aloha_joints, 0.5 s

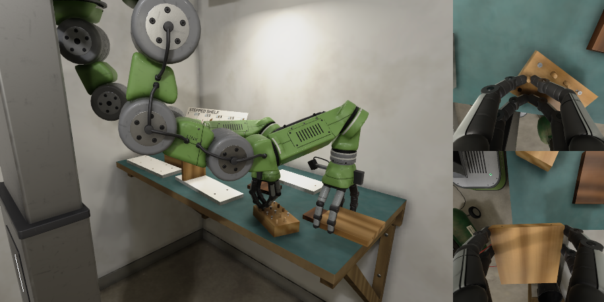R joints 26 -14 67 54 51 -136 24, 459 -382 131, 0 0 -100, 100 2 0, 113, tips 19 -68 148, 18 62 148, -18 62 148, -18 -67 147. L joints -36 21 34 36 145 110 -80, 507 -109 52, 0 0 -100, 17 -98 0, 3, tips 18 9 146, 18 -10 146, -18 -6 146, -18 6 146. Torso joints 738. Base. Camera -219 -672 503, 67 69 -28, 72 -69 0
[-0.623, 0.364, 0.586, 0.627, 2.524, 1.915, -1.392, 0.03, 0.018, 0.009, 0.146, 0.018, -0.010, 0.146, -0.018, -0.006, 0.146, -0.018, 0.006, 0.146, 0.452, -0.241, 1.167, 0.943, 0.889, -2.371, 0.415, 0.90, 0.019, -0.068, 0.148, 0.018, 0.062, 0.148, -0.018, 0.062, 0.148, -0.018, -0.067, 0.147, 0.738, 0.000, 0.000, 0.000]

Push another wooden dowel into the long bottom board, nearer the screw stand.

[-0.624, 0.357, 0.602, 0.631, 2.515, 1.933, -1.401, 0.00, 0.018, 0.003, 0.144, 0.018, 0.000, 0.142, -0.018, 0.002, 0.142, -0.018, -0.002, 0.142, 0.451, -0.242, 1.168, 0.944, 0.888, -2.372, 0.417, 0.78, 0.019, -0.030, 0.150, 0.018, -0.004, 0.136, -0.018, -0.004, 0.136, -0.018, 0.007, 0.135, 0.738, 0.000, 0.000, 0.000]
